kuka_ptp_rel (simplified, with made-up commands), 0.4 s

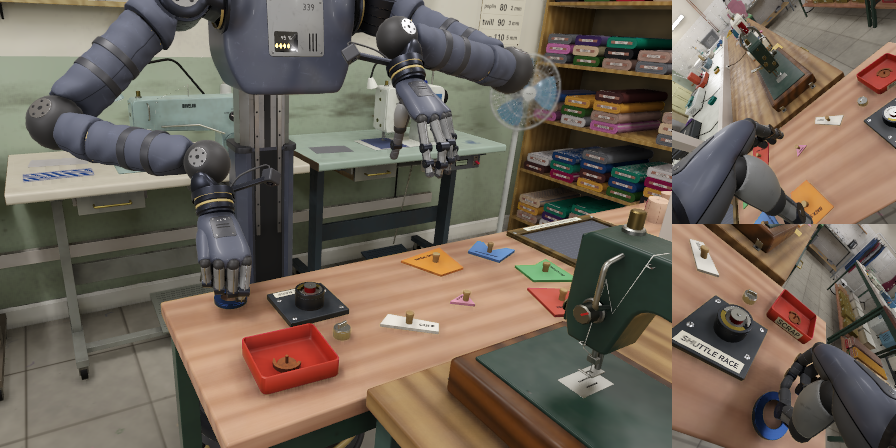R joints 15 49 -45 112 15 -63 56, 474 -243 16, 0 0 -100, 100 -4 0, 0, tips 17 41 106, 19 53 108, 6 44 68, -10 41 60, -21 40 55. L joints 66 34 -75 126 37 -98 81, 466 76 212, 0 0 -100, -100 0 0, 96, tips 15 12 123, 21 -106 124, 4 -106 125, -13 -107 122, -28 -104 102. Torso joints 753. Camera 1187 -439 434, -83 43 -36, 44 90 4

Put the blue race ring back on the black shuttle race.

R: PTP_REL {A1 -4.16, A2 -1.16, A3 0.82, A4 2.67, A5 -7.05, A6 -6.55, A7 10.84}
R: GRIP(0.3)
L: PTP_REL {A1 -0.03, A2 -0.02, A3 -0.03, A4 -0.06, A5 -0.04, A6 0.05, A7 -0.01}
